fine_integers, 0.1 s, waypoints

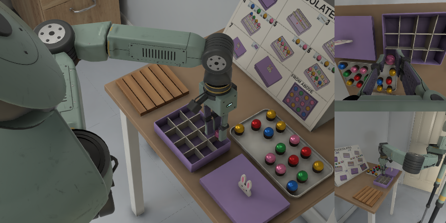R 634 79 79, 0 -12 -99, -1 99 -12, 26. Base. Camera 99 -472 1054, 36 53 -76, 82 -57 0
63421,7925,7865,139,-31345,1880,2555,0,0,0

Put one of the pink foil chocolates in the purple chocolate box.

63452,7922,7614,128,-31392,1790,2405,-60,31,2
